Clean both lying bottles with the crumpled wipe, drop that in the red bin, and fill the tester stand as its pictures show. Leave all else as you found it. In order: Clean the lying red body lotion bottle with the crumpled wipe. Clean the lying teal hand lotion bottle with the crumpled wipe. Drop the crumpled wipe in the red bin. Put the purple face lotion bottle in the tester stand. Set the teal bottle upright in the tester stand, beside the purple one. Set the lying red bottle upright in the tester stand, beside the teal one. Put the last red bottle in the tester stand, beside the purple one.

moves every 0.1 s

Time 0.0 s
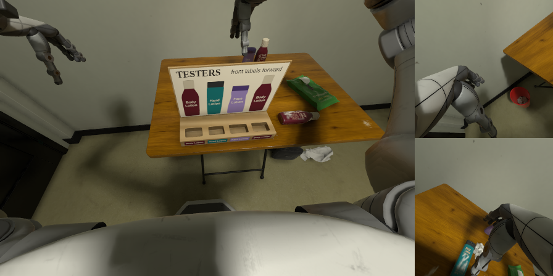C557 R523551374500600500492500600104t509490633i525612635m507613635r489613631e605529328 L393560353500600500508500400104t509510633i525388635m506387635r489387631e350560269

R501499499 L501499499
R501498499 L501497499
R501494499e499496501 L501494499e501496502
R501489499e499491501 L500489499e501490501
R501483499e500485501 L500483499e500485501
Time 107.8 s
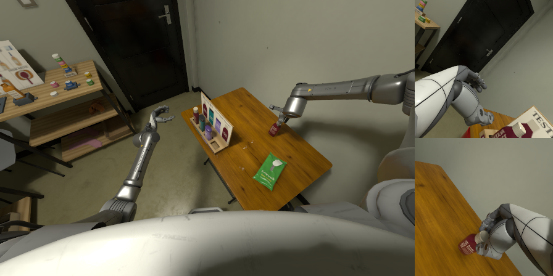C557 R606661384503600499558500581027t515528634i525572635m507571635r489569632e626549312 L441654396579519558559504419060t512487634i525411636m507411636r489411631e419641258

Ri500497500m500495500r500494500
Rt500501500i500496500m499500500r500494500
Rt500499500r500494500
Ri499499500m500501499r500494500
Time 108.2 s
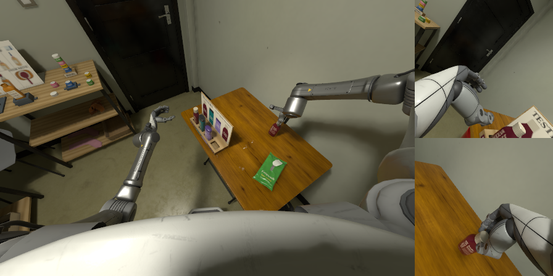C557 R606660384503600499558500581024t515528634i525568635m506569635r489561632e626549312 L441654396579519558559504419060t512487634i525411636m507411636r489411631e419641258

Rt501512498i499497499m500496499r500502499
Rt502521494i499492497m500493498
R499498499t501514497i499494498m500495499
R498492498t501514496i499492498m500494498
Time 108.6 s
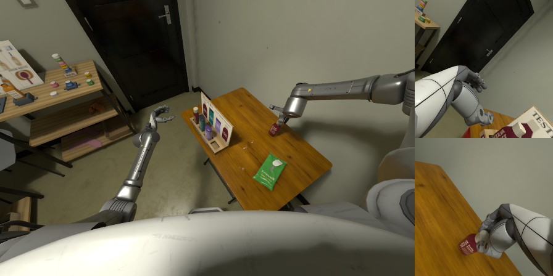C557 R606660384503600499558500581021t515532634i525569635m506569635r489563631e626549312 L441654396579519558559504419060t512487634i525411636m507411636r489411631e419641258

R496485497t501516495i498490497m500493497
R488479492t501518494i498489496m500492497
R477478485t501519494i498488496m500491497
R464480479t502522493i499487496
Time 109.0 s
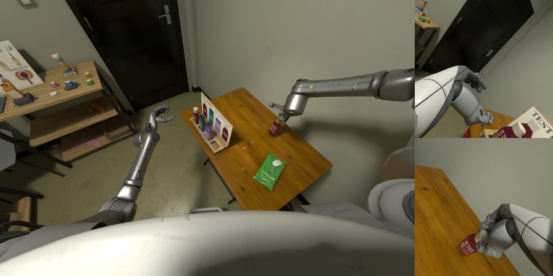C557 R601654381502600499558499581020t515532634i524568635m506568635r489563631e627545310 L441654396579519558559504419060t512487634i525411636m507411636r489411631e419641257

R457483474500501500500t502525491i499485495m500490496
R452485472t502527491i498484495m500489496
R451486472t502526491
R450487472499501500500t502526491e482499518
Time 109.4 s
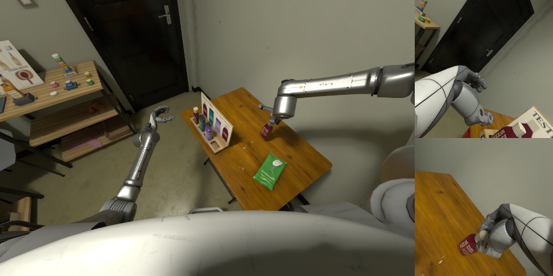C557 R584648371502600500559499581020t516532634i525568635m506568636r489563631e625543313 L441654396579519558559504419060t512487634i525411636m507411636r489411631e419641258

R450488472499502500500t502526491
R449488473t502526491
R449489473499502500500t502526490
R449488474499502500500t502526490
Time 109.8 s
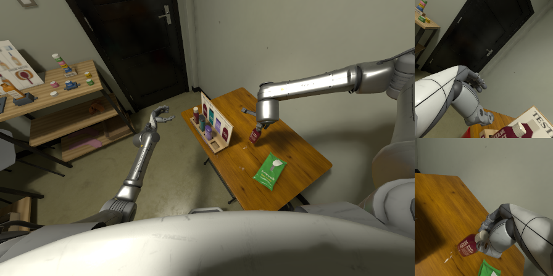C557 R564643360502600499561499579020t516532634i525568635m506568636r489563631e616544321 L441654396579519558559504419060t512487634i525411636m507411636r489411631e419641258

R449488474499502500500t502526490
R449489474499502500500t501526491m500489495
R449489474500502500500t501526491
R450490475500502500500t501526491
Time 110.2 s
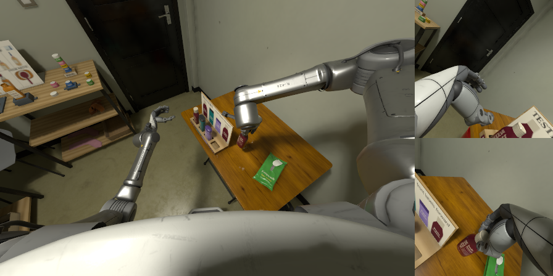C557 R543639349502600499563499577020t516532634i525568635m507568636r489563631e601548331 L441654396579519558559504419060t512487634i525411636m507411636r489411631e420641258

R451491478499502500500t501526491
R454497490499502500500t501526491
R457504504t501526491
R461513519500501500500t501526491
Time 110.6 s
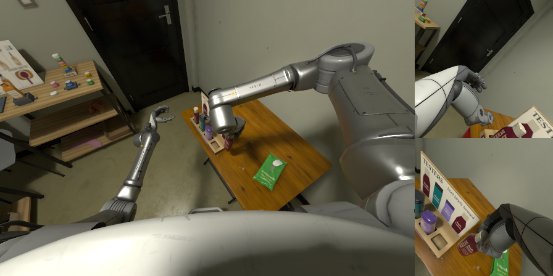C557 R524638345503600498565500576020t516532634i525568635m507568635r489563631e583553338 L442654396579519558559504419060t512487634i525411636m507411636r489411631e420641258

R464518528t501526491
R471521529t501526491
R478521523t501526491
R488519514t501526491
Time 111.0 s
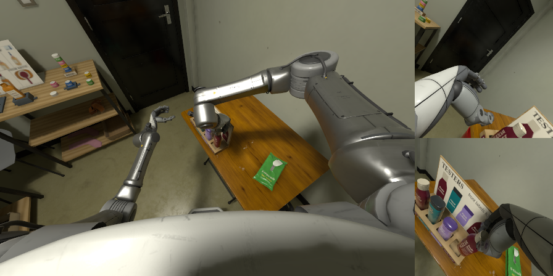C557 R512646356503600498566500575020t516532634i525568635m507568635r489563631e571559340 L442654395579519558559504419060t512487634i525411636m507411636r489411631e420641257

R495515506t501526491
Rt501526491
R501502499t501526491
Rt501526491
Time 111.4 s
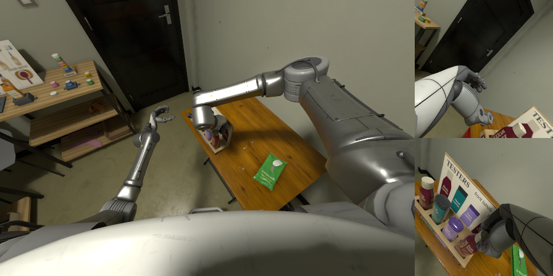C557 R510650358503600498566500575020t516532634i525568635m507568635r489563631e569562340 L442654395579519558559504419060t512487634i525411636m507411636r489411631e420641257

Rt501526491
Rt501526491
Rt500526491m499489495
R501499499t500526491
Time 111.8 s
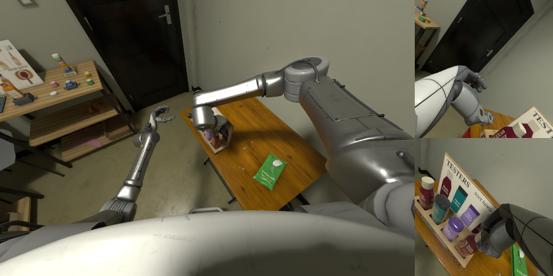C557 R510650358502600498566500575020t516532634i525568635m506568635r489563631e569562340 L442654395579519558559504419060t512487634i525411636m507411636r489411631e420641257

R502499500t500526491
Rt500526491
R501499499t500526491
Rt500526491
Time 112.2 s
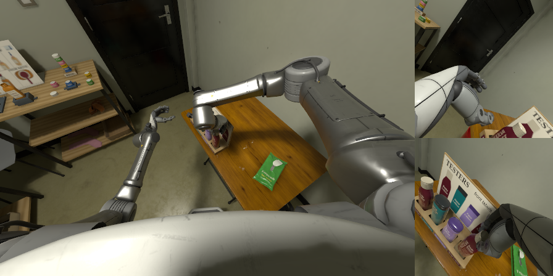C557 R510650358502600498566500575020t516532634i525568635m506568635r489563631e569562340 L442654395579519558559504419060t512487634i525411636m507411636r489411631e420641257

Rt500526491
Rt500526491
R501500499t500526491
R501503498t500526491
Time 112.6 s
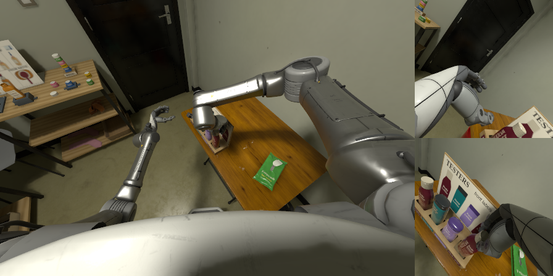C557 R510651358502600498566500575020t516532634i525568635m506568635r489563631e569562340 L442654395579519558559504419060t512487634i525411636m507411636r489411631e420641257

R500505498501500500500t499526491
R500505498t499525491
R500504499501499500500t499525491
R500504499t499526491
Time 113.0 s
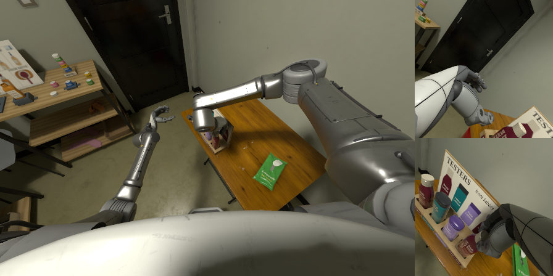C557 R510653357503600499565499576020t516532634i525568635m506568635r489563631e569563340 L442654395579519558559504419060t512487634i525411636m507411636r489411631e420641257

R500505499t499526491
R501505499501500500500t499525491
R501505499t499525491
R501505499t499525491
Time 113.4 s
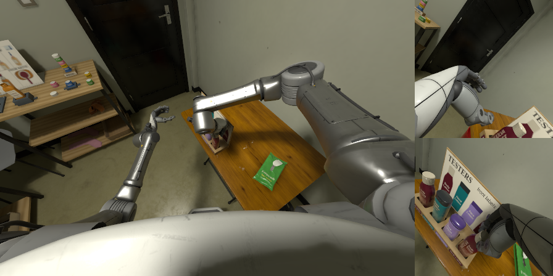C557 R510656357503600500565498576020t516532634i525568635m506568635r489563631e568565340 L442654395579519558559504419060t512487634i525411636m507411636r489411631e420641257

R500505499t499525491
R500505499t498525491
R500505498t498525491
R501503498t498525491
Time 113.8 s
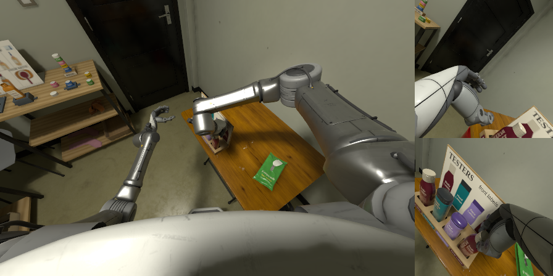C557 R510658358503600500565498576020t515532634i525567635m505567635r489563631e567566339 L442654396579519558559504419060t512487634i525411636m507411636r489411631e420641258

R501499499t498526491
Rt498526491
Rt498526491
Rt498526491
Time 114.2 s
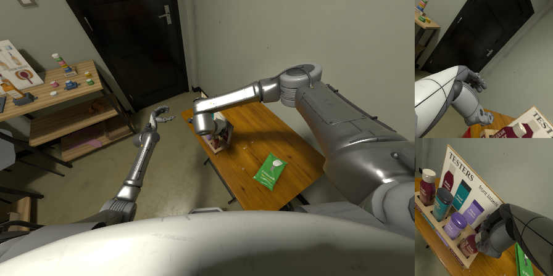C557 R510657358503600500565498576020t515532634i525567635m505567635r489563631e568566339 L442654396579519558559504419060t512487634i525411636m507411636r489411631e420641258

Rt498525491
Rt498525491
Rt498524492i499486495
Rt498512497i499493498m500495498
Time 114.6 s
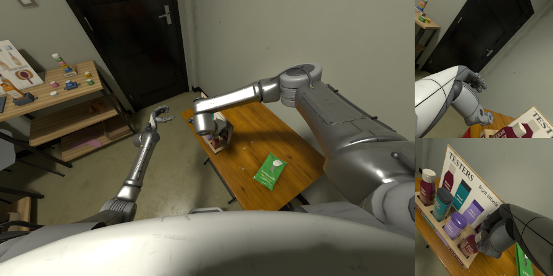C557 R510657358503600500565498576020t515532634i525567635m505567635r489563631e568566339 L442654396579519558559504419060t512487634i525411636m507411636r489411631e420641258

Rt500499500i499500500m500500501
Ri499501500m500501500r500501500
Ri500501500
Rt500501500i500501500m500501500r500502500
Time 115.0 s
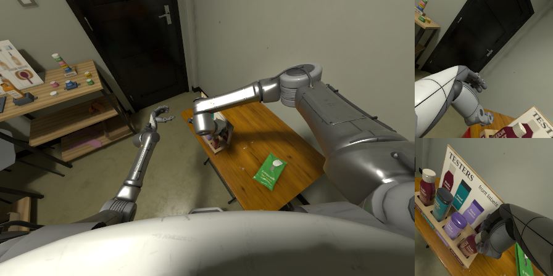C557 R510657358503600500565498576024t515529634i525569635m505569635r489564631e568566339 L442654396579519558559504419060t512487634i525411636m507411636r489411631e420641258

Rt500499500i500502500m500502500r500502500
Rt499496500i500506500m500506500r500506500
Rt499493500i500508500m500508500r500512500
Rt499495500i500506500m501506500r500511500
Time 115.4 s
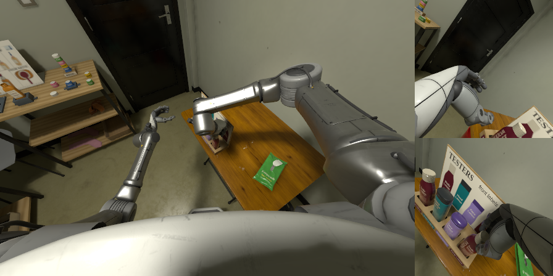C557 R510658357503600500565498576033t514525634i525575635m505574635r489570631e568566339 L442654396579519558559504419060t512487634i525411636m507411636r489411631e420641257

Rt500499500
hold
hold
hold
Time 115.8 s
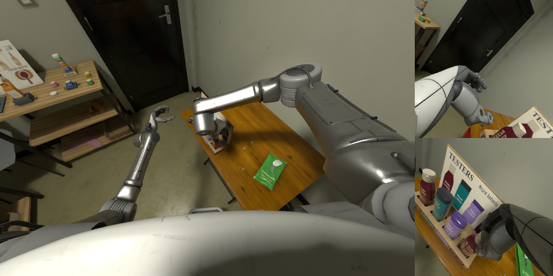C557 R510658357503600500565498576037t514524634i525577635m506577635r489577631e568566339 L442654396579519558559504419060t512487634i525411636m507411636r489411631e420641257

hold
R501495499
R501489499
R498481498
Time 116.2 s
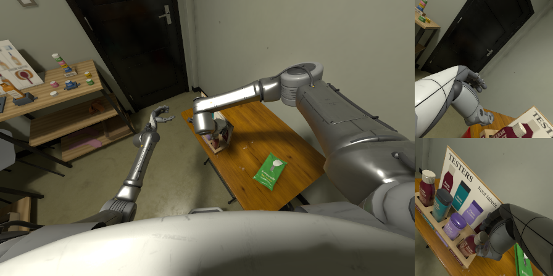C557 R510656357502600500565498576037t514524634i525577635m506577635r489577631e568565340 L442654395579519558559504419060t512487634i525411636m507411636r489411631e420641257

R495474495
R487471491
R478471485
R470473481e469485504
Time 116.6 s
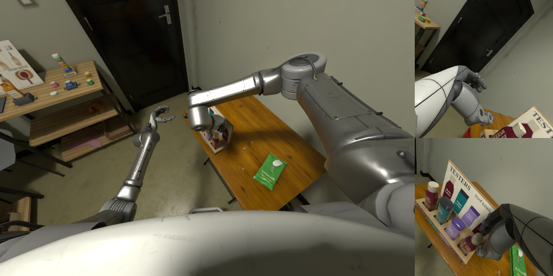C557 R505645354502600500565498576037t514524634i525577635m506577635r489577631e565559341 L441654395579519558559504419060t512487634i525411636m507411636r489411631e420641257

R466475478e461478504
R469479480e461472503
R476483483e467479500
R485489490
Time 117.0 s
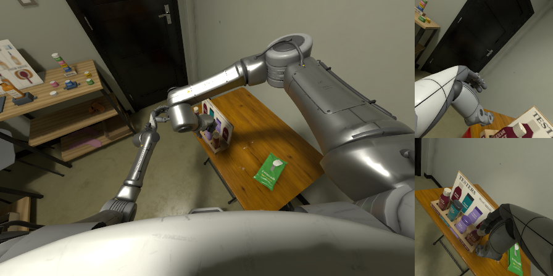C557 R493636346503600501565498576037t514524634i525577635m506577635r489577631e550549342 L442654396579519558559504419060t512487634i525411636m507411636r489411631e421641258

hold
R501499498
R502499499
hold
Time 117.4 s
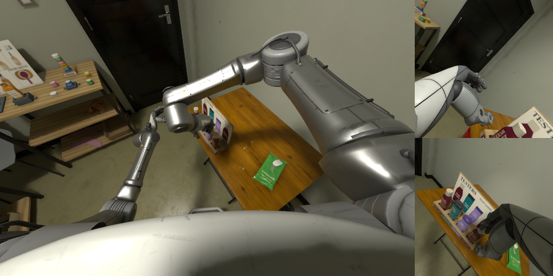C557 R491635345503600500565498576037t514524634i525577635m506577635r489577631e548549342 L442654396579519558559504419060t512487634i525411636m507411636r489411631e420641257

hold
hold
hold
hold
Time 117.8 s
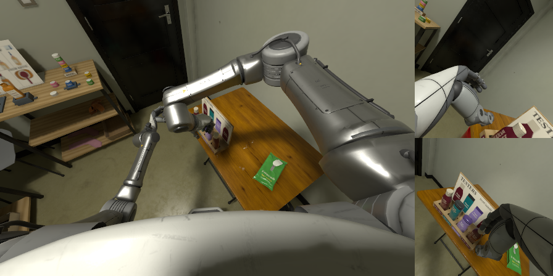C557 R491635345503600500565498576037t514524634i525577635m506577635r489577631e548549342 L442654396579519558559504419060t512487634i525411636m507411636r489411631e420641258

hold
hold
hold
hold
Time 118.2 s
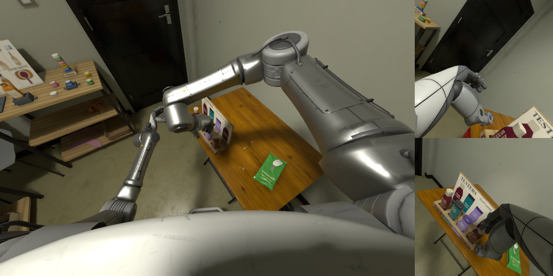C557 R491635345503600500565498576037t514524634i525577635m506577635r489577631e548549342 L442654396579519558559504419060t512487634i525411636m507411636r489411631e420641257

hold
hold
hold
hold
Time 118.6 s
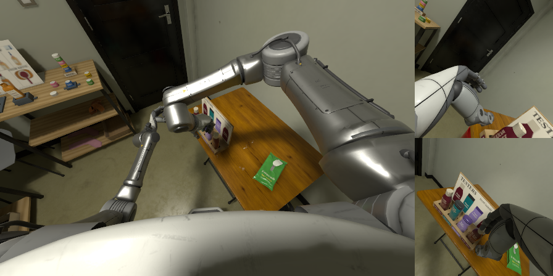C557 R491635345503600500565498576037t514524634i525577635m506577635r489577631e548549342 L442654396579519558559504419060t512487634i525411636m507411636r489411631e420641257

done
